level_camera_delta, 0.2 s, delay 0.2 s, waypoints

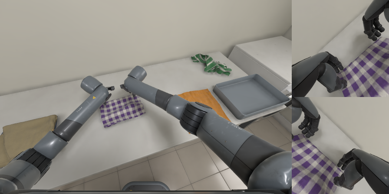R -86 631 533, 7 99 -14, -43 16 89, 31, tips 17 23 123, 26 71 125, 6 71 124, -15 71 121. L -256 631 473, 3 98 -17, 27 -17 -95, 31, tips 17 -23 124, 26 -71 124, 6 -70 125, -15 -71 121. Base. Head 0 52. Camera 1504, 0 78 62, 100 0 0

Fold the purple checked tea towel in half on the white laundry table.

R499500500501500501499t500500500i500498500m500500500r500500500 L500500500500500500499t500500500i500500500m500502500r500502500 B500500500 E499500
